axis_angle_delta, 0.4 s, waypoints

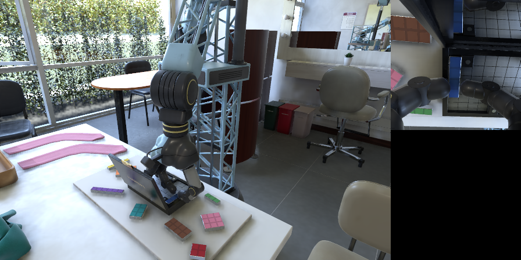R 569 521 43, -1 -1 -100, 11 -99 1, 12, tips 0 -19 158, 30 108 170, 0 16 160, -30 109 169. Base. Camera 886 933 438, -63 -68 -38, -74 68 1

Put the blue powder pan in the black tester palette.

position: -0.1 -0.1 2.5; rotation: 0.95 -0.29 0.08 0.9; gripper: 1.2; thumb: 0.0 0.0 0.0; index: 0.0 0.7 -0.5; middle: 0.0 0.0 0.0; ring: 0.0 0.4 -0.3
base: 0.0 0.0 0.0
